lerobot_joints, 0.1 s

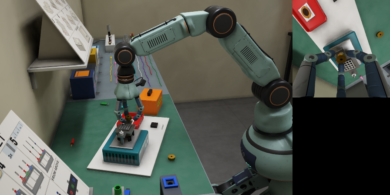R joints -2 23 77 -1 68 -100, 543 17 942, 1 0 -100, -20 98 0, 36, tips 0 -26 146, 23 13 146, -23 13 147. Torso joints 151. Base. Camera 558 987 1469, -8 -90 -42, -99 11 -4
{"j1.pos": -1.9, "j2.pos": 23.1, "j3.pos": 76.9, "j4.pos": -0.6, "j5.pos": 68.1, "j6.pos": -99.7, "grip.pos": 26, "thumb_x.pos": 0.0, "thumb_y.pos": -26.3, "thumb_z.pos": 146.2, "index_x.pos": 22.6, "index_y.pos": 13.4, "index_z.pos": 146.2, "middle_x.pos": -22.7, "middle_y.pos": 13.0, "middle_z.pos": 146.7, "t1.pos": 151.4, "forward.pos": 0.0, "left.pos": 0.0, "turn_left.pos": 0.0}

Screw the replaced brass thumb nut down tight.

{"j1.pos": -2.1, "j2.pos": 23.1, "j3.pos": 76.9, "j4.pos": -1.0, "j5.pos": 68.3, "j6.pos": -126.9, "grip.pos": 25, "thumb_x.pos": 0.0, "thumb_y.pos": -23.9, "thumb_z.pos": 146.2, "index_x.pos": 20.6, "index_y.pos": 11.9, "index_z.pos": 146.2, "middle_x.pos": -20.7, "middle_y.pos": 11.6, "middle_z.pos": 146.6, "t1.pos": 151.4, "forward.pos": 0.1, "left.pos": 0.0, "turn_left.pos": 0.0}
